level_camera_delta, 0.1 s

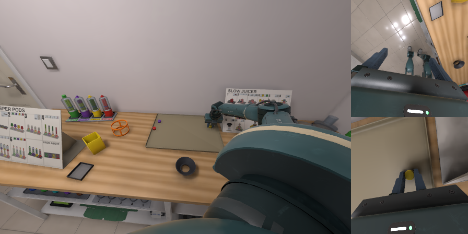R 255 552 657, 3 94 34, 100 -1 -8, 24. L -469 186 92, 0 100 0, 75 0 66, 110. Base. Head -41 36. Camera 571, 0 58 81, 100 0 0

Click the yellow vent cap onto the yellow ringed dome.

R500490500500500500490 L500500500 B500500500 E499500
